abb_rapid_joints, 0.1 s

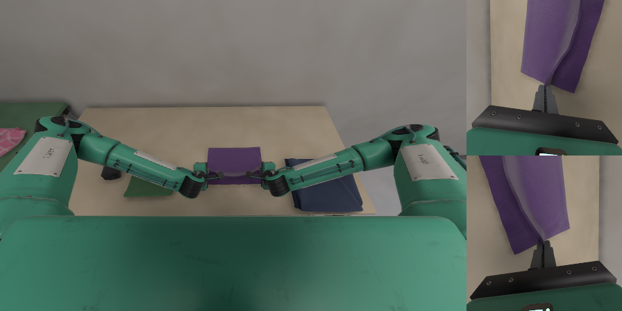R joints 69 38 -123 122 5 -72 24, 471 -139 874, 65 8 -76, 76 0 65, 3. L joints 72 35 -125 124 7 -76 28, 461 128 885, 64 -7 -76, -76 -1 -65, 2. Torso joints 771. Base. Head 0 57. Camera 125 0 1548, 54 0 -84, 0 -100 0
T_ROB_R: MoveAbsJ [69.2,37.7,-122.6,122.0,4.8,-72.3,24.3], vmax, fine, tool0;
T_ROB_R: g_MoveTo 2.8;
T_ROB_L: MoveAbsJ [72.1,34.7,-125.2,124.0,6.8,-75.6,27.8], vmax, fine, tool0;
T_ROB_L: g_MoveTo 2.4;
Set_torso [771.4];
Set_base [0.0,0.0,0.0];
Set_head [0.1,57.3];

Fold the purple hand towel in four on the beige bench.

T_ROB_R: MoveAbsJ [67.3,37.3,-123.2,121.2,1.2,-73.2,25.7], vmax, fine, tool0;
T_ROB_R: g_MoveTo 0.1;
T_ROB_L: MoveAbsJ [69.1,34.8,-124.8,123.2,3.0,-76.9,28.0], vmax, fine, tool0;
T_ROB_L: g_MoveTo 0.0;
Set_base [-0.1,0.1,0.0];
Set_head [0.2,57.3];
